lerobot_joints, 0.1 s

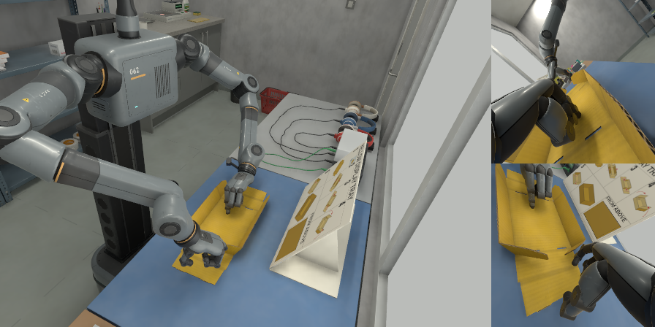R joints 56 81 -82 111 86 -32 -8, 533 -270 855, -8 -9 -99, 66 74 -12, 35, tips 17 11 112, 27 81 113, 6 44 75, -13 40 67. L joints 42 49 -81 94 -18 16 59, 476 -39 835, 18 -46 -87, -7 87 -48, 0, tips 24 -44 81, 23 -47 124, 6 -44 75, -13 -40 67. Torso joints 680. Camera 828 -699 1541, -36 75 -56, 87 49 10
{"right_j1.pos": 56.3, "right_j2.pos": 81.3, "right_j3.pos": -81.7, "right_j4.pos": 110.6, "right_j5.pos": 85.6, "right_j6.pos": -32.4, "right_j7.pos": -7.6, "right_grip.pos": 36, "right_thumb_x.pos": 17.1, "right_thumb_y.pos": 11.2, "right_thumb_z.pos": 111.7, "right_index_x.pos": 27.0, "right_index_y.pos": 81.2, "right_index_z.pos": 112.5, "right_middle_x.pos": 5.6, "right_middle_y.pos": 43.8, "right_middle_z.pos": 74.6, "right_ring_x.pos": -13.1, "right_ring_y.pos": 40.5, "right_ring_z.pos": 66.6, "left_j1.pos": 41.8, "left_j2.pos": 49.5, "left_j3.pos": -81.1, "left_j4.pos": 94.3, "left_j5.pos": -17.6, "left_j6.pos": 16.4, "left_j7.pos": 58.5, "left_grip.pos": 0, "left_thumb_x.pos": 23.9, "left_thumb_y.pos": -43.7, "left_thumb_z.pos": 80.7, "left_index_x.pos": 23.5, "left_index_y.pos": -46.8, "left_index_z.pos": 123.7, "left_middle_x.pos": 5.6, "left_middle_y.pos": -44.1, "left_middle_z.pos": 75.0, "left_ring_x.pos": -13.1, "left_ring_y.pos": -40.1, "left_ring_z.pos": 66.6, "t1.pos": 679.6}

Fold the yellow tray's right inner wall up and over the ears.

{"right_j1.pos": 54.1, "right_j2.pos": 80.5, "right_j3.pos": -77.9, "right_j4.pos": 105.3, "right_j5.pos": 102.5, "right_j6.pos": -33.1, "right_j7.pos": -31.3, "right_grip.pos": 36, "right_thumb_x.pos": 17.4, "right_thumb_y.pos": 11.4, "right_thumb_z.pos": 111.7, "right_index_x.pos": 27.0, "right_index_y.pos": 81.3, "right_index_z.pos": 112.5, "right_middle_x.pos": 5.6, "right_middle_y.pos": 43.8, "right_middle_z.pos": 74.1, "right_ring_x.pos": -13.2, "right_ring_y.pos": 39.7, "right_ring_z.pos": 66.7, "left_j1.pos": 41.5, "left_j2.pos": 48.7, "left_j3.pos": -81.8, "left_j4.pos": 92.8, "left_j5.pos": -17.8, "left_j6.pos": 16.3, "left_j7.pos": 58.1, "left_grip.pos": 0, "left_thumb_x.pos": 24.2, "left_thumb_y.pos": -43.8, "left_thumb_z.pos": 80.9, "left_index_x.pos": 22.5, "left_index_y.pos": -35.8, "left_index_z.pos": 118.7, "left_middle_x.pos": 5.6, "left_middle_y.pos": -44.5, "left_middle_z.pos": 75.2, "left_ring_x.pos": -13.1, "left_ring_y.pos": -39.9, "left_ring_z.pos": 66.8, "t1.pos": 678.8}
